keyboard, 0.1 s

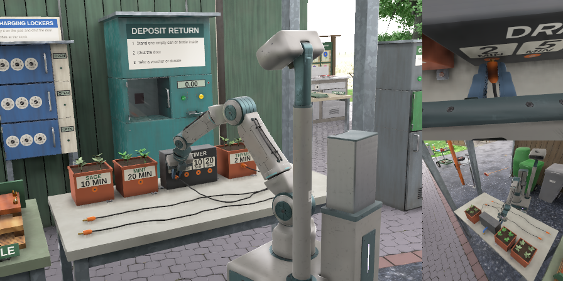R -178 532 1862, -24 83 51, 90 -1 43, 14. Base. Camera 602, -1 20 98, 100 4 0

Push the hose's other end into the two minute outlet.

> a2 w3 x14
